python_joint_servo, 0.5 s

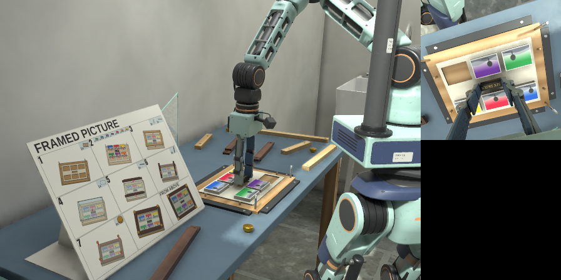R joints -38 51 51 119 -63 43 -102, 108 409 44, 1 0 -100, -79 61 0, 51. Torso joints 385. Base. Camera -1103 680 516, 95 -13 -29, -13 -99 2
arm.servo_j([-0.660, 0.884, 0.888, 2.085, -1.103, 0.744, -1.772])
arm.gripper.move(0.051)
torso.move(0.385)
base.move(0.000, 0.000, 0.000)

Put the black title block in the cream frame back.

arm.servo_j([-0.676, 0.903, 0.863, 2.080, -1.127, 0.729, -1.753])
arm.gripper.move(0.041)
